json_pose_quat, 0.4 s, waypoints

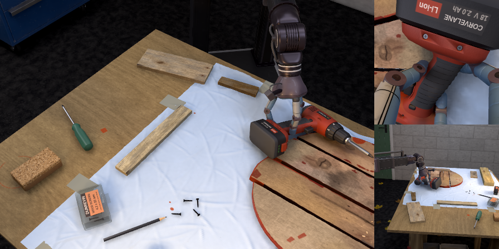R 773 -76 48, 45 2 -89, -88 -12 -45, 51, tips 0 -20 152, 29 23 146, -33 29 146. Camera 1500 -462 918, -66 9 -75, 13 99 0
{"arm": {"position": [0.773, -0.076, 0.048], "rotation": [0.162, -0.730, 0.642, -0.168], "gripper": 0.051, "thumb": [0.000, -0.020, 0.152], "index": [0.029, 0.023, 0.146], "middle": [-0.033, 0.029, 0.146]}}

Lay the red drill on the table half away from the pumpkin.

{"arm": {"position": [0.771, -0.076, 0.107], "rotation": [0.166, -0.730, 0.643, -0.164], "gripper": 0.036, "thumb": [0.000, 0.010, 0.138], "index": [0.017, 0.008, 0.141], "middle": [-0.022, 0.007, 0.142]}}
